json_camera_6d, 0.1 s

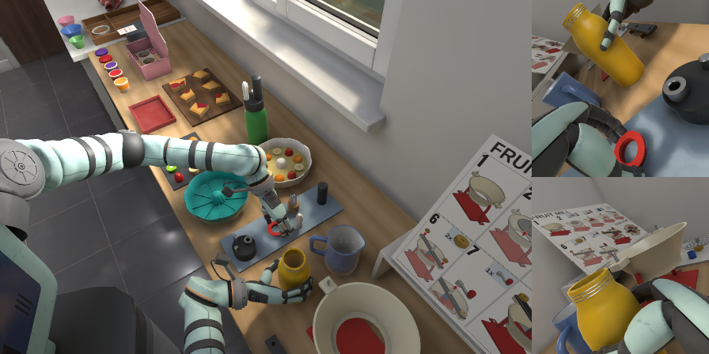R 62 204 740, 67 -42 62, 74 48 -48, 61, tips 14 4 105, 17 77 105, 4 78 105. L 28 133 901, 9 66 74, -67 -51 54, 41, tips 13 -11 105, 18 -65 106, 4 -65 105. Base. Camera 1594, -7 -65 -76
{"right": {"position": [0.062, 0.204, 0.740], "rotation": [0.093, -0.774, -0.626, 0.739, 0.475, -0.478], "gripper": 0.061, "thumb": [0.014, 0.004, 0.105], "index": [0.017, 0.077, 0.105], "middle": [0.004, 0.078, 0.105]}, "left": {"position": [0.028, 0.133, 0.901], "rotation": [-0.734, 0.550, -0.398, -0.672, -0.509, 0.537], "gripper": 0.041, "thumb": [0.013, -0.011, 0.105], "index": [0.018, -0.065, 0.106], "middle": [0.004, -0.065, 0.105]}, "base": [0.000, 0.000, 0.000]}

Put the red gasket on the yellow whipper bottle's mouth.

{"right": {"position": [0.062, 0.204, 0.740], "rotation": [0.094, -0.773, -0.627, 0.739, 0.476, -0.477], "gripper": 0.047, "thumb": [0.017, 0.046, 0.095], "index": [0.016, 0.048, 0.102], "middle": [0.004, 0.061, 0.104]}, "left": {"position": [0.028, 0.131, 0.899], "rotation": [-0.734, 0.550, -0.398, -0.672, -0.509, 0.537], "gripper": 0.041, "thumb": [0.013, -0.010, 0.105], "index": [0.018, -0.067, 0.105], "middle": [0.004, -0.060, 0.105]}, "base": [0.000, 0.000, 0.000]}
